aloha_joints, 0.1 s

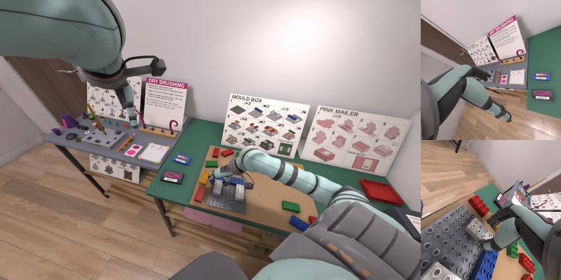R joints 1 58 -9 126 85 -72 5, 360 -269 54, 0 0 -100, 66 75 0, 40, tips 12 13 104, 18 65 105, 3 65 105. L joints 133 38 -91 94 119 -91 112, 475 -43 399, 0 0 -100, -100 0 0, 81, tips 13 10 103, 18 -89 104, 3 -90 105. Torso joints 261. Base. Camera 122 -47 594, 61 -41 -67, -52 -85 5
[2.328, 0.657, -1.595, 1.644, 2.084, -1.591, 1.960, 1.00, 0.013, 0.010, 0.103, 0.018, -0.089, 0.104, 0.003, -0.090, 0.105, 0.011, 1.015, -0.158, 2.202, 1.478, -1.256, 0.084, 0.49, 0.012, 0.013, 0.104, 0.018, 0.065, 0.105, 0.003, 0.065, 0.105, 0.261, 0.000, 0.000, 0.000]

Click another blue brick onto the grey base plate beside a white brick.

[2.327, 0.655, -1.595, 1.644, 2.082, -1.590, 1.962, 1.00, 0.013, 0.010, 0.103, 0.018, -0.089, 0.104, 0.003, -0.090, 0.105, -0.062, 1.081, -0.057, 2.165, 1.601, -1.222, -0.034, 0.50, 0.012, 0.013, 0.104, 0.018, 0.066, 0.105, 0.003, 0.066, 0.105, 0.262, 0.000, 0.000, 0.000]
